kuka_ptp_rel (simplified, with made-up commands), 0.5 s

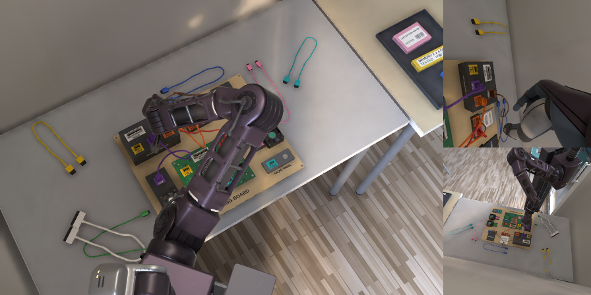R joints 32 128 -61 135 55 -51 46, 236 -494 259, -33 -40 -85, 93 -29 -22, 14, tips 13 21 105, 13 58 105, 5 37 62, -8 34 55, -18 33 50. Torso joints 728. Base. Camera -74 105 1583, 9 -39 -92, -95 -31 3

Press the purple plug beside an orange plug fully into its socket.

PTP_REL {A1 -16.56, A2 -18.00, A3 17.11, A4 -2.22, A5 -10.41, A6 -25.01, A7 24.58}
